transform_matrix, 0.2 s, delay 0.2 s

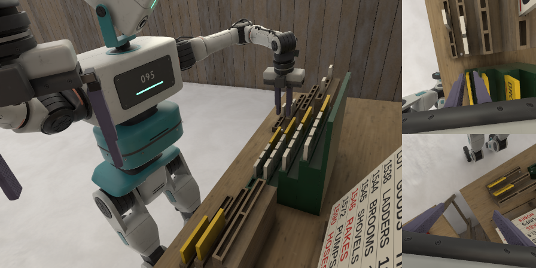R 390 -352 401, 0 0 -100, 52 86 1, 128. L 370 407 134, -2 10 -99, 99 14 0, 24. Base. Camera 740 -436 612, -59 62 -52, 77 63 -13
right matrix: -0.856 0.517 0.002 0.390 0.517 0.856 0.005 -0.352 0.000 0.005 -1.000 0.401; gripper: 0.128
left matrix: -0.138 0.990 -0.017 0.370 0.985 0.139 0.100 0.407 0.102 -0.002 -0.995 0.134; gripper: 0.024
base: 0.000 0.000 0.000

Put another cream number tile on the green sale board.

right matrix: -0.856 0.517 0.002 0.390 0.517 0.856 0.003 -0.352 0.000 0.004 -1.000 0.401
left matrix: -0.139 0.990 -0.016 0.360 0.984 0.140 0.107 0.500 0.108 -0.001 -0.994 0.139
